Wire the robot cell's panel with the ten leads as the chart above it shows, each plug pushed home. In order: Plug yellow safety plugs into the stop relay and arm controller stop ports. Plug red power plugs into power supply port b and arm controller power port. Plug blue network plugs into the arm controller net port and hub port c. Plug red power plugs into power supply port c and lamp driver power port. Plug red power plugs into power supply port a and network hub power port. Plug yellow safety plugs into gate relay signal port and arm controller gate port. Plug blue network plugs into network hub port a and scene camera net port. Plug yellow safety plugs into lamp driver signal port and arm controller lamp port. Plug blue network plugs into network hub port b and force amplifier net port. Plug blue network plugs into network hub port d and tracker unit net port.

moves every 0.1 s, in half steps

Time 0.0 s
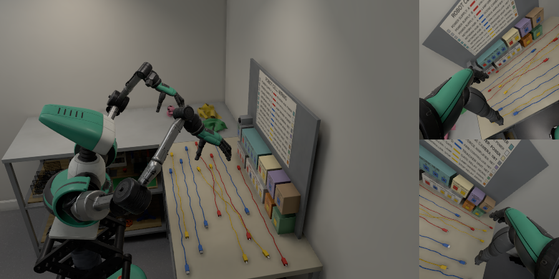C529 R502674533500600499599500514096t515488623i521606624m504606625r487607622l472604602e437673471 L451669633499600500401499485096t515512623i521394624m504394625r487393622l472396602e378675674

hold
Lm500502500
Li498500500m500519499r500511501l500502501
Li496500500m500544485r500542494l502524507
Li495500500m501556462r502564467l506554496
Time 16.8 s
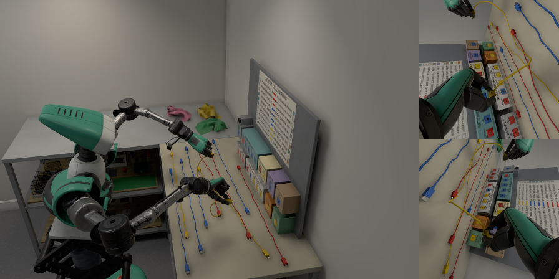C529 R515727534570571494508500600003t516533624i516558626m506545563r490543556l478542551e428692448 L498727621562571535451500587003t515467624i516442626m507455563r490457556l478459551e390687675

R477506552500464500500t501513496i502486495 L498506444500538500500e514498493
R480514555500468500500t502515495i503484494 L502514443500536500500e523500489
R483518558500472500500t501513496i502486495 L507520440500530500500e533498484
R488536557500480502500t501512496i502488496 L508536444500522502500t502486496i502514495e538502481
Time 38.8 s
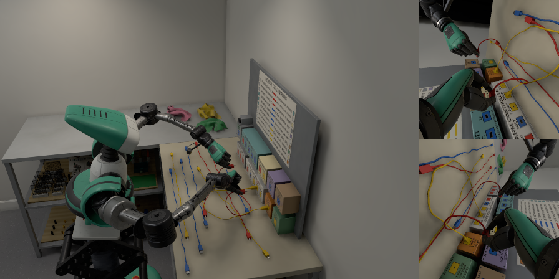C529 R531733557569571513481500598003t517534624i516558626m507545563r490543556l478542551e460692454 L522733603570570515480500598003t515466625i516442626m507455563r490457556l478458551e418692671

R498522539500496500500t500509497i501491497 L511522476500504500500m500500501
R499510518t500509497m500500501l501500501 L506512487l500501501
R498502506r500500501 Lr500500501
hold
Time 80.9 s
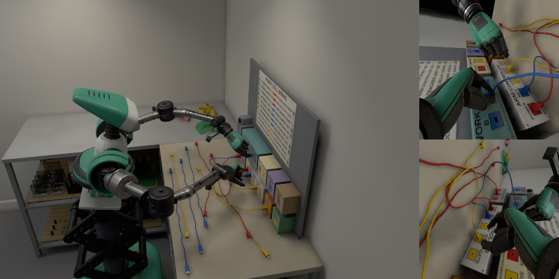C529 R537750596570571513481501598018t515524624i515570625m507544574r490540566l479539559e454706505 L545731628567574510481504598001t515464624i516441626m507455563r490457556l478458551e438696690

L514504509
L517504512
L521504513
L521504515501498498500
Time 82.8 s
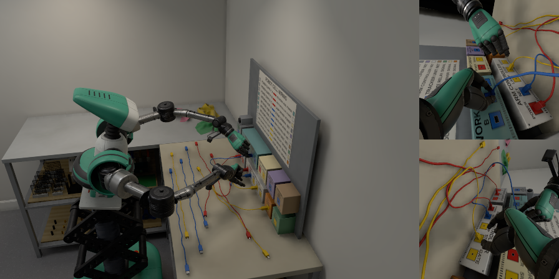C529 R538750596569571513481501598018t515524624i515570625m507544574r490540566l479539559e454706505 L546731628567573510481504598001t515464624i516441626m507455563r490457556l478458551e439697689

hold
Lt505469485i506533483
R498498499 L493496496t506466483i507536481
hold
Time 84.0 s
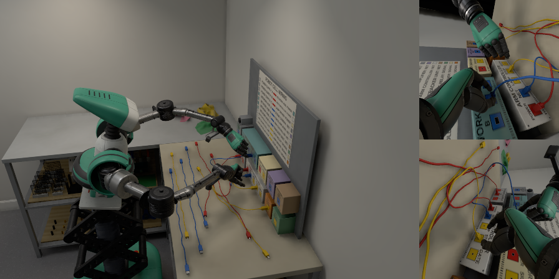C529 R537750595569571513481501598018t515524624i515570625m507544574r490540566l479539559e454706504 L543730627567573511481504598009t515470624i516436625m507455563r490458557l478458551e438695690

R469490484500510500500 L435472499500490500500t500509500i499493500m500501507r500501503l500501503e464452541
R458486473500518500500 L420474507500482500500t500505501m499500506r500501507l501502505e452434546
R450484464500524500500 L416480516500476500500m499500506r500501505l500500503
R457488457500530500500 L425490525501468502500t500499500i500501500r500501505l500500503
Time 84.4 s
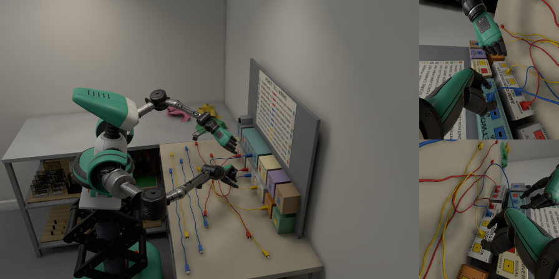C529 R528748589571571503495501600018t515524624i515570625m507544574r490540566l479539559e448703498 L527725630566573520467504594019t514477625i515430625m506456570r490460564l478460557e429684699

R470488455500536500500 L442494532501464502500t501499500i500501500m500500502r500500502l500500502
R482492455500538500500 L454498540501460502500m500500502r500500502
R489492453500538500500 L459502544501460502500m500500502
R494492450499540502500 L464504548501460502500m500500502l501500501
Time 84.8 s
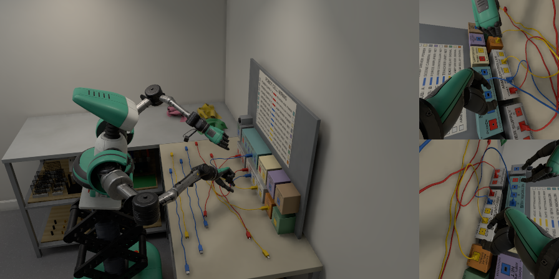C529 R525746578569570484522500598018t515524624i515570625m507544574r490540566l479539559e442703492 L517725639557573538443503582018t515476624i515430626m506456572r490460566l478460558e422678704

R499494449500540500500 L468506551502460501500e483488509
R505496449500538500500e492498493 L471508554502460501500m500500501e486488506
R509498450500538500500e497496497 L477512556502458501500m500501501l500501501e490492505
R511496449500540500500e500496500 L481512557501458502500e495496503
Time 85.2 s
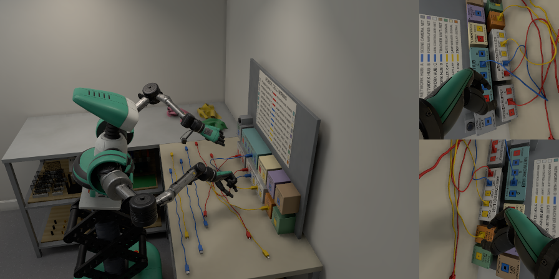C529 R526745567562571466548500588018t515524624i515570625m507544574r490540566l479539559e440703490 L511727651544573553422502562017t515476624i515430625m506456574r490460566l479461559e419676706

R513502450500540500500 L481518557501460502500e498498501
R515502450500538500500 L483520555501460502500
R517504451500538500500 L485522556502460501500
R519508451500538500500 L487528557502460501500
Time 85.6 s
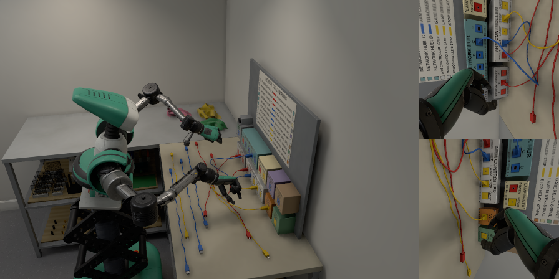C529 R529746556550571451570499571018t515524624i515570625m507544574r490540566l479539559e441704491 L507732664527573563407501537017t515476624i515430625m506457574r490460566l478461560e418677707

R521508452500538500500 L489530555502460501500
R521510452498538501500 L492532554501460502500e514504490
R521512452498540501500 L492536552501460502500
R523516453500540500500 L493540550504460501500
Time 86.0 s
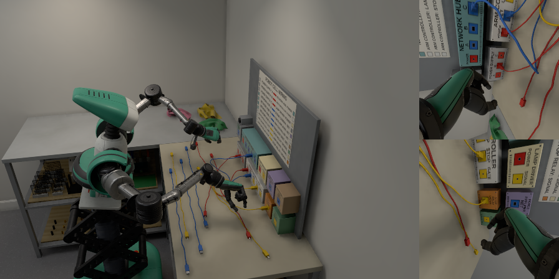C529 R533748545534571438588500548018t515524624i515570625m507544574r490540566l479539559e444704494 L504739675507572569400500509017t515476624i515430625m506457574r490460566l478461560e421678705

R525520453500538500500 L494548548504462501500
R525528453500536500500 L496554547502462501500
R527534454500534500500 L497562545502464501500
R524544457498528499500e518508518 L497570537502472501500e525528487
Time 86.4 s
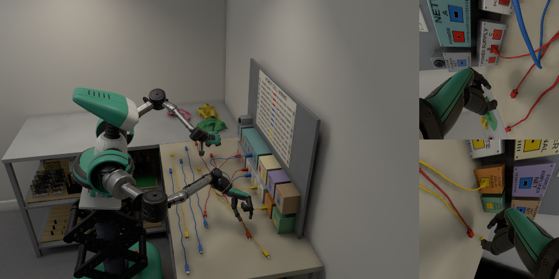C529 R538756534516571431597500523018t515524624i515570625m507544574r490540566l479539559e450706499 L503753686487571569402500481017t515476624i515430625m506457574r490460566l478461560e427685702

R519550464498518499500e514508515 L498572529500482500500e520528489
R512548474500510500500 L498566520500490500500
R508540481 L498556514
R505526489 L498536508
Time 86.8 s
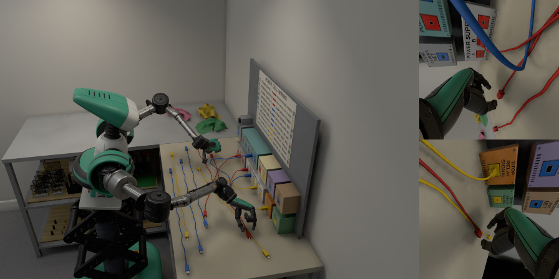C529 R540764530512571431598500518018t515524624i515570625m507544574r490540566l479539559e451709500 L502764689483571568403500476017t515476624i515430625m506457574r490460566l478461560e429691702

R502514494 L497518503
hold
hold
hold
R499502502 L500502500
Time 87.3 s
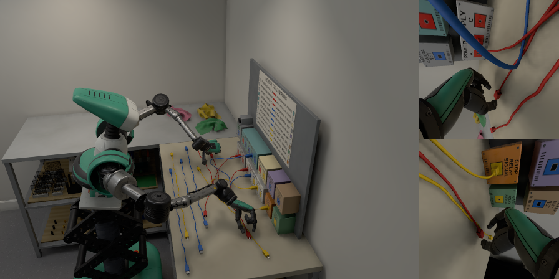C529 R540765529513571431598500518018t515524624i515570625m507544574r490540566l479539559e451709500 L502765689484571568403500477017t515476624i515430625m506457574r490460566l478461560e429691702

R499506504 L498504499
R499512504498502499500 L496512499
R498518506 L496520499502502501500
R498522506 L496524499
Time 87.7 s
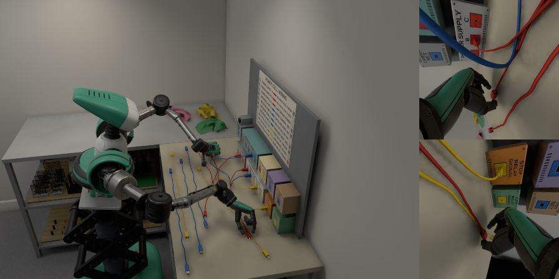C529 R540768531512570430598500517018t515524624i515570625m507544574r490540566l479539559e451710501 L501768689484570569403500477017t515476624i515430625m506457574r490460566l478461560e430692702

R497522503501500498500 L498522499
R498516499 L500514500e501518504
Le498520508
R501508498 L499508502
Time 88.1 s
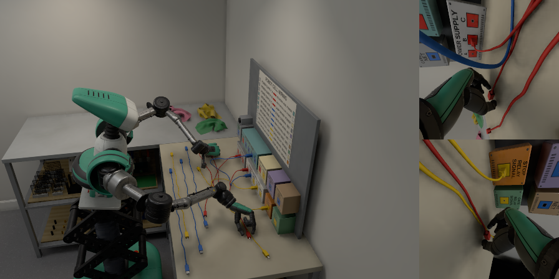C529 R540770531513570430598499517017t513525624i514570625m507544574r490540566l479539559e452711502 L501770689484570569403501477017t514476624i514430625m506457574r490460566l478461560e430696702

Ri501499500
Rt503500501
Lt503500500
Rt503502500i501497500 L500508500t503497500i501503500
R499504498499498502500t502505500i500495500 L501504498t502495500i501505500
R499500498499496502500 L501500498498502501500
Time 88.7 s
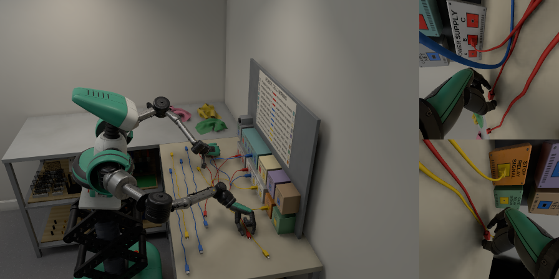C529 R540770531513570430598499518016t513525624i515570626m507544574r490540566l479539559e452711502 L501770688484570569403501477016t514475624i514431626m506457574r490460566l478461560e430696702

Rt502505500i501494500 L501498498t502495500i501506500
Rt502505500i501494500 Lt501496500i501507500
Rt501504500i501494500 Lt501496500
Rt501504500i501493500 Lt500496500i500507500
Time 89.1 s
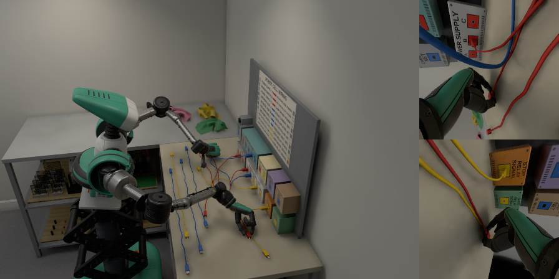C529 R540770531514570430598499519008t514531624i515564626m507544574r490540566l479539559e451711501 L501770688485571569402500478007t515469624i515436626m506457574r490460566l478461560e430696703

Rt501504500i501493500 Lt500496500i501507499
Rt501504500i501492499 Lt500496500i501508499
Rt500499500i501491499 Lt500499500i501504499
Rt500499500i501490499 Lt501494498i502509498m500500499r500500499l501500499
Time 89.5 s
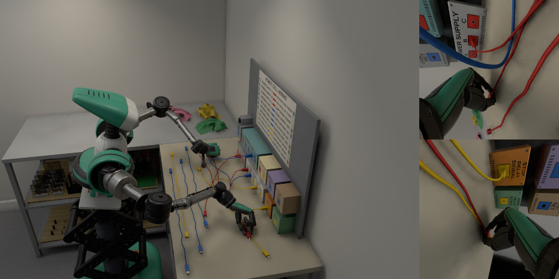C529 R540770531514570430598499519005t515532625i515561627m507544574r490540566l479539559e451711501 L501769688485571569402500478004t515467625i515440626m506457574r490460566l478461560e430696703

R498502499 Lt501488496i502513495m500500497r500500497l501500497
R496502505i502491498 L499496498500504500500t502484494i503517493
R495500515t501509498i502488497m500500499 L499488498500506500500m500500497r500500497
R490496539501498502500t502516496i503483494m500500497r500500497l500500498 L499464496500514500500t501489497i502511497m500500497r500500497l501499497
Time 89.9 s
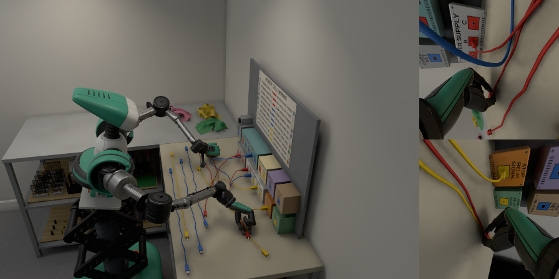C529 R540769532514570430598499519005t514530625i516556627m507544574r490540566l479539559e452711502 L501769688486571569402500481002t515466624i516442625m506457571r490460563l479461557e429695704

R486486560502496501500t503521494i504480492 L499446491500522500500t501494498i501506498m500500497
R485468564500488500500m500500497r500500497l501500497 L497438489500526500500m500500497r500500497
R485450556498478499500t503518495i502483494m500500497r500500497l501501497 L497440491500528500500i501507498m500500497r500500497l500500498e465466525
R486436540500470500500t503513497i498488496m500500497r500500497e484472478 L497448491500526500500t501493498m500500497
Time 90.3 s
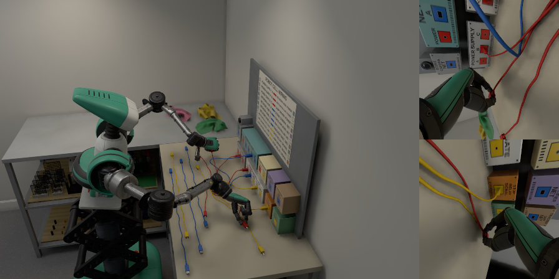C529 R537764544520570432596499528003t513531625i521554627m507544570r490540562l479539556e453709504 L502757686499571570400500498003t515467624i516441626m506457567r490460560l479460554e423689709

R486430525500464500500t503511497i497490496m500500497r500500497l500500498e473470467 L497454491500526500500
R486426517500462500500i499488496m500500497r500500497l500500498e466474462 L497456489500526500500m500499498r500499499l500499499
R486428519500462500500t503512497m500500497l500500498e465480464 L498456487500526500500
R487430523500462500500t502515496i501490497m500500497r500501498l500501498 L497452482500530500500
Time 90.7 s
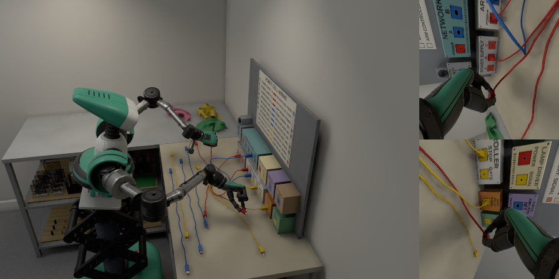C529 R535749549537570439585499552005t513529625i517553626m507544567r491540559l479540554e447704497 L502748683512571570401500517003t515467624i516441626m506456565r490459558l479460552e416685713

R484438524500460500500t502517495i501490496m500500497 L496450480500534500500r500499499l500499500
R483444528500460500500t503518495i502488496m500501498l500501499 L499448475501536498500
R481448534502462501500t503519495i503484494m500501498r499501499l500501499 L502450467500538500500t501492498i501508497r499499499
R482454538501462502500t503518495i503481493 L504458459500540500500t501490498i501510497m500500499r499499499l500500499
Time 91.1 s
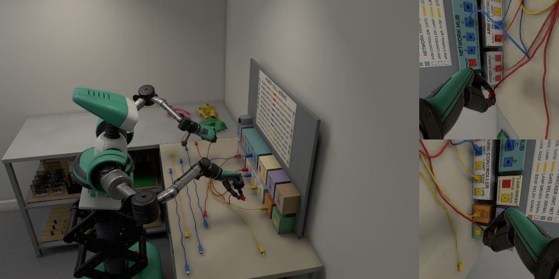C529 R532737556553570452567500574004t513532625i517556627m507545564r490541558l479541552e441702492 L502737678530571564409500542003t515467624i516441626m506455565r490458558l478459552e408683717

R483456543500462500500t503519494i503479491l500501499 L509468457500540500500t501489497i501511496
R482464547500460500500t503519494r500501499 L515484457500538500500t502487496i502512496r500499499e494492500
R485470550500460500500i504480492 L523502459500538500500t502486495i503514495m500500499r500499499
R488476553500462500500r500501499 L528520463500540500500t502484495i503515495l500499499
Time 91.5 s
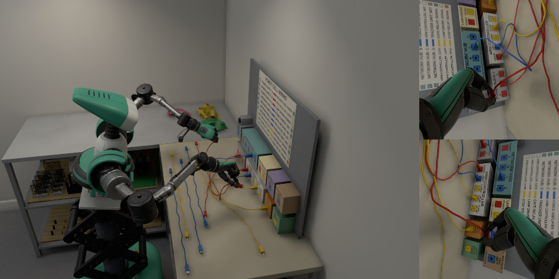C529 R528729566564570469544500590004t512531625i516555626m507545563r490542556l478542551e440700490 L506734668546570554424499565003t515466624i516441626m507455564r490457557l478459551e407682717

R491482556500462500500e510488509 L533530468498540499500t502485495i502516494
R497488558500460500500 L537540476498540499500
R503494557502460501500 L539546483500540500500
R512502556502462501500 L539552489500540500500
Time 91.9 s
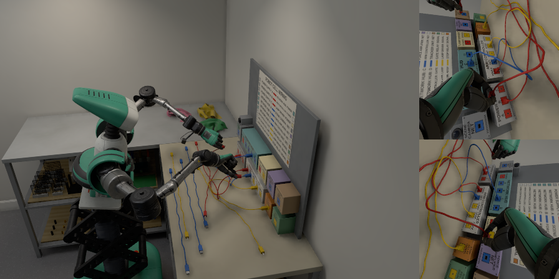C529 R528726579570570488517500598004t512531625i516555626m507545563r490542556l478542551e442699493 L514741662559571539446499584002t516466624i516442626m507455563r490457556l478458551e410685717

R522506553500462500500 L540550493500540500500
R528508544500466500500 L540546500500536500500e527516487
R533508537500468500500t502519494r500501500 L539540503500530500500e525538495
R540510533500474500500 L538544505498526499500e528564498
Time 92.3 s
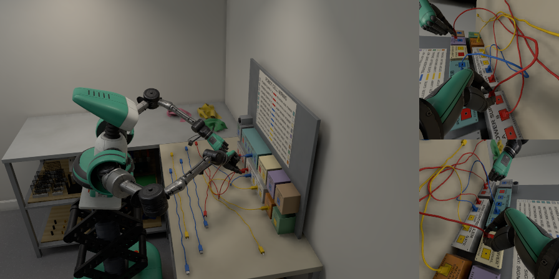C529 R533728589571571505492500600004t512532625i516555626m507545563r490542556l478542551e449699499 L522751661567571522469499595002t516466624i516442626m507455563r490457556l478458551e416689714

R549514532500478500500 L542548507498522499500
R554510527501486498500 L544548507500516500500
R550510522501492498500 L540544506
R538506514 L529530502501504498500
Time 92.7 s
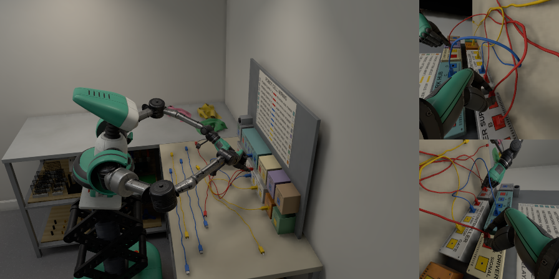C529 R544731595570571513481500598003t510532624i516555626m507545563r490543556l478542551e456702508 L531760661569571514480500598002t516466624i516442626m507455563r490457556l478458551e422703712

R521502506t505517495i503481493 L514514502t501487496i502513495
R508498502t504512497i502486495 L506504502t501492498i501508497
R500498500500500500500t504510498i502489496 Lt501494498i501507498
Ri502488496m500500501 Lm500500501l501501501
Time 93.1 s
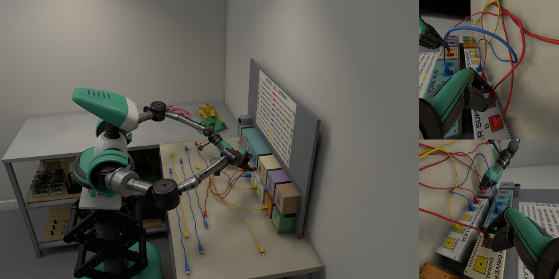C529 R547731596570570514481500598004t510531625i516555626m507545563r490543556l478542551e458703511 L534763662569571513481500598003t515466624i516441626m507455563r490457556l478458551e423706711

Ri502489496r500500501 Lr500500501
Rl500499501
hold
hold
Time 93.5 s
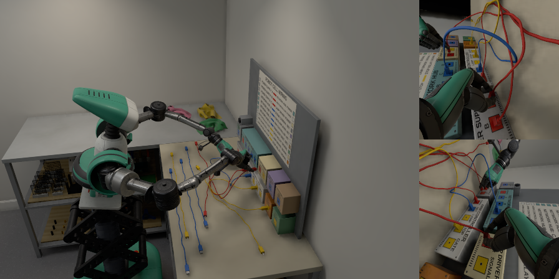C529 R547731596570571514481500598004t511530625i516555626m507545564r490543557l478541552e458703511 L534763662569571514481500598003t515467624i516441626m507455564r490457557l478459552e423706711

L501498504499500502500
L504496507499502504500
L508498507
L511500504
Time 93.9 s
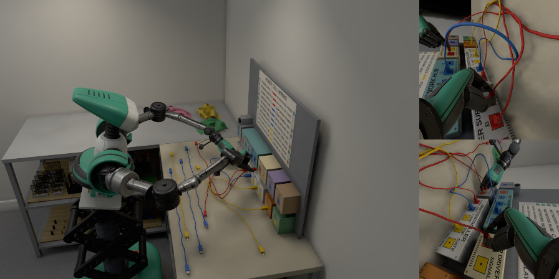C529 R547731596570570514481500598004t511530625i516555626m507545564r490543557l478541552e458703511 L534762663568572513482500598003t515467624i516441626m507455564r490457557l478459552e423707711

L514500502
L512498502
hold
hold
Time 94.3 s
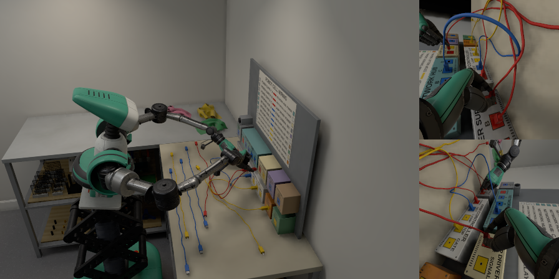C529 R547731596570570514481500598004t511530625i516555626m507545564r490543557l478541552e458703511 L537762663568572512482500598003t516467624i516441626m507455564r490457557l478459552e425708709

Lt500491498i501509497
L502500501t500493498i501507498
R500500500 Lt501491498i502510497m500500501
L503500503t502483494i503517494l500500501
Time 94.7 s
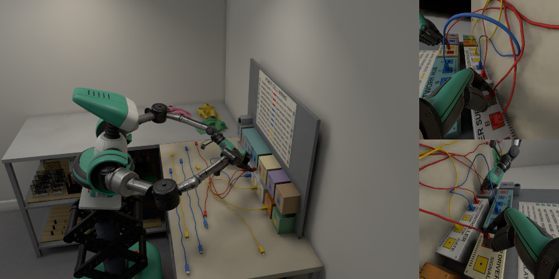C529 R547731596570570514481500598004t511530625i516555626m507545564r490543557l478541552e458703511 L537762663568572513482500598003t516467624i516441626m507455564r490457557l478459552e425708709

L507502504t503475490i505525489
L509502505500498500500t503470486i505529485m500500499l501500500
L511502505t504468485i507532483r500500499l500500499
L511500505t503467483i507534481
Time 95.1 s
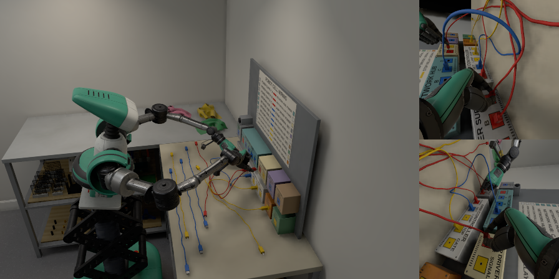C529 R546731596570570514481500598004t511530625i516555626m507545564r490543557l478541552e458703511 L537763663568572513481500598001t516465624i516442625m507455564r490457557l478459552e425709709

hold
Lt503467484
Lm500499499
hold
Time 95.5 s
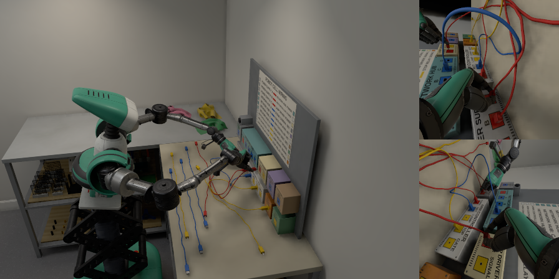C529 R546731596570570514481500598004t511530625i516555626m507545564r490543557l478541552e458703511 L538763663568572513481500598001t516465623i516442625m507455563r490457556l478459551e426709709

L510500507
L515500511
L517500512
L520500510
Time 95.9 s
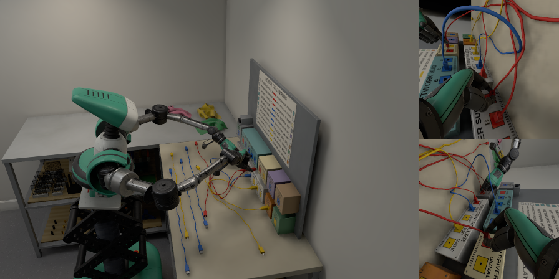C529 R546731596570570514481500598004t511530625i516555626m507545564r490543557l478541552e458703511 L538762664568572512482500598002t517465623i517442626m507454563r490457556l478459551e426710708

L522502511
L516504509
hold
L515502513
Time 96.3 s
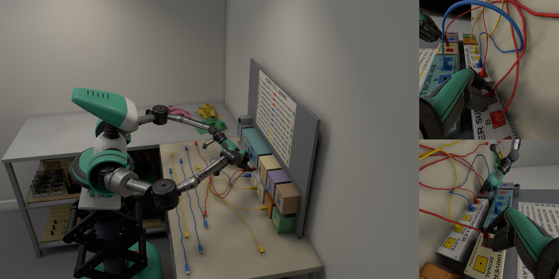C529 R546731596570570514481500598004t511530625i516555626m507545564r490543557l478541552e458703511 L539762664568573512482500598001t517465623i517442626m507454563r490457556l478459551e427710707

hold
L515500511
L516502509
hold
L514504509
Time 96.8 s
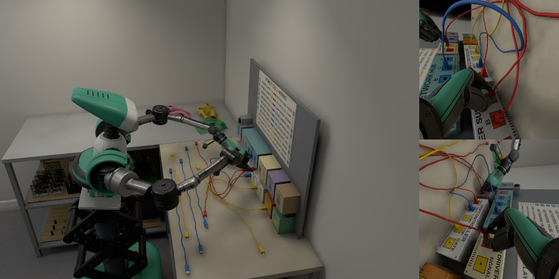C529 R546731596570570514481500598004t511530625i516555626m507545564r490543557l478541552e458703511 L539762664568573512482500598002t517465623i517442626m507454563r490457556l478459551e427710707

L515506511
L515504511
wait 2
L506502506
L497500503
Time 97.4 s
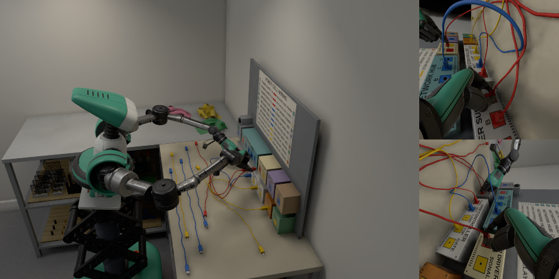C529 R546731596570570514481500598004t511530625i516555626m507545564r490543557l478541552e458703511 L539762664568572513482500598002t517465623i517442626m507454563r490457556l478459551e427710707

L494500500e493484508
Re500492500 L490498499e494486506
hold
L492498498t505470486i506532483r500499499
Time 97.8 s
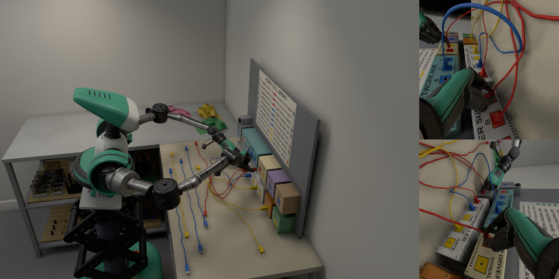C529 R547731596570570514481500598004t511530625i516555626m507545564r490543557l478541552e458702511 L539762664568572513481500598002t514465623i516442626m507454563r490457556l478459551e426708709

Lt506467484i507534481
hold
L494498498t505474489i505527487
R498498501499506502500 L498498499t502491497i502510497
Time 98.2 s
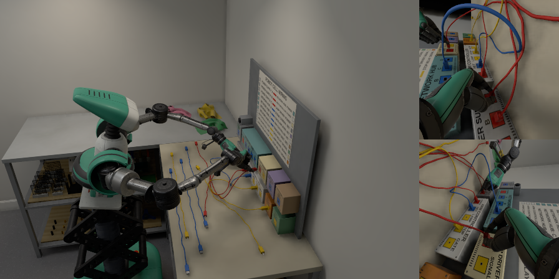C529 R547731596570571514481500598004t511530625i516555626m507545564r490543557l478541552e458702511 L538762664568572513481500598002t514465623i516442625m507454563r490457556l478459551e426708709

R498498501499512504500 L504498501t500501500i500499500
R501496502499510504500 Lt500501500i500499500
R510498503 Lt500502500i500498500
R513500504t503513497i502490497 L494494500t500502500i500498500
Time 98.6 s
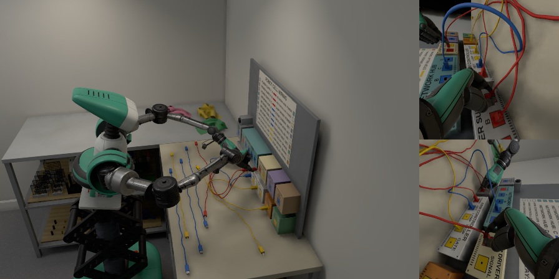C529 R547731597569572509487500599004t511530625i516555626m507545564r490543557l478541552e459700512 L539762664568572513481500598005t515467624i516439626m507454563r490457556l478459551e426709708

R511502504 L486490498t500505500i500495499m500500502r500501501l500501501
R506498500 L476482495t500508500i499491499m500499504r500502503l501502503
L475482494i499493499m500501505r500502507l501502505
L482486497i499496500m500502507r500500505l501500504
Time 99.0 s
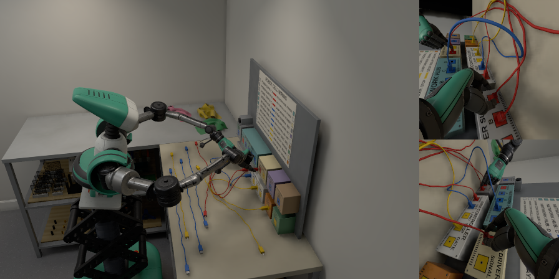C529 R549731597569572509487500599004t511531625i518556627m507545564r490543557l478541552e459701514 L535759663568572513481500598016t514474624i515431625m507454566r490459559l478461554e423706711

Lm499502507r500501503l501500503
Lt501500501m500502504r500500502
Lm500500502r500500502l500500502
Lm500500502r500500502l500500502
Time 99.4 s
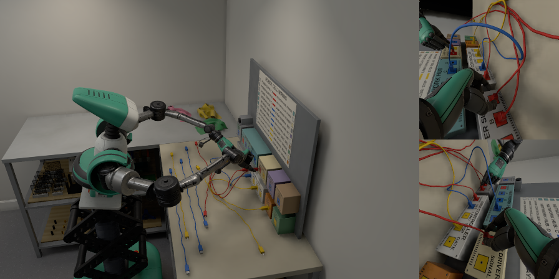C529 R549731597569572509487500599004t511531625i518556627m507545564r490543557l478541552e459701513 L534759663568572513481500598017t515476624i515430625m507457572r490459563l479461557e423705711

R502500501t503515495i501484494m500499501r500499500l501500500 Lr500500502
R504500499500498500500t504520494i502479492 Ll500500501
R509502499498494499500t504522492i503477490m500500499r500500499 Lr500501501l500500501
R511502497498490499500t504526490i504474488l500501499 Lr500501501
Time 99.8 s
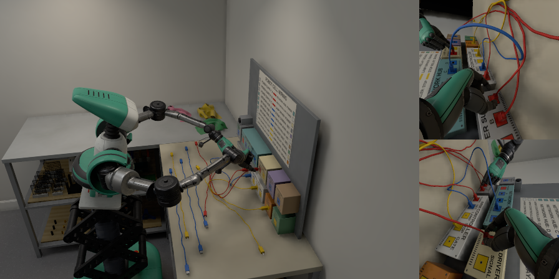C529 R549731597568572510485501599003t511531625i517555626m507544564r490542557l479541552e460701514 L534759663568572513481500598017t515475625i515430625m506457574r490459565l478461559e423705711

R513502498500490500500t505530488i504472486
Rt506534486i505470485
R510502501t507538483i505468482
Rt508541480i506465479
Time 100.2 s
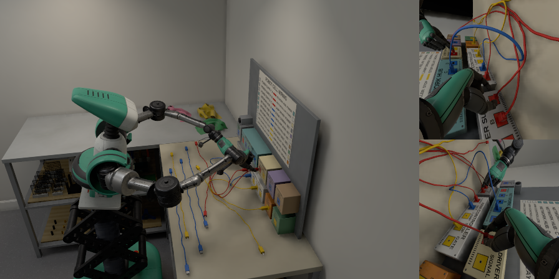C529 R550731596568572513480501598003t510531624i517553626m507545563r490543556l478542551e460702515 L534758663568572513481500598017t515475625i515430625m506457574r490460566l478461559e423705711

Rt508540481
R506502502500504500500t508535486i505470484r499501499
R497500503500510500500t508531488i504473487
R488500505500512500500t509528490i504476489
